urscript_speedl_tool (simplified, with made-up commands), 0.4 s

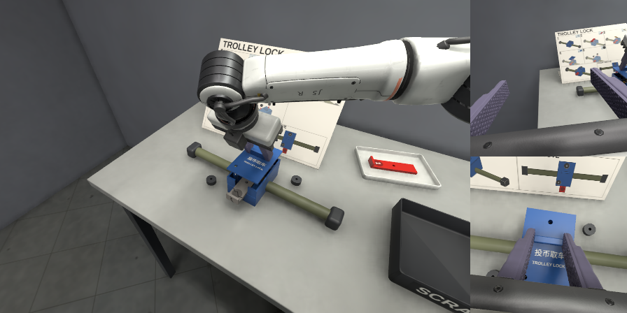R 57 342 386, 29 86 43, 83 0 -56, 43. L -430 196 253, 54 7 84, 84 -3 -54, 128. Base. Camera 1253, 0 68 73, 100 0 0

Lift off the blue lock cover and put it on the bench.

right: speedl(in_tool([-0.085, 0.122, -0.079, 0.00, 0.00, 0.00]), a=5)
right: rq_move(185)
left: speedl(in_tool([0.000, 0.000, 0.000, 0.00, 0.00, 0.00]), a=5)
left: rq_move(0)
set_base([0.000, 0.000, 0.000])
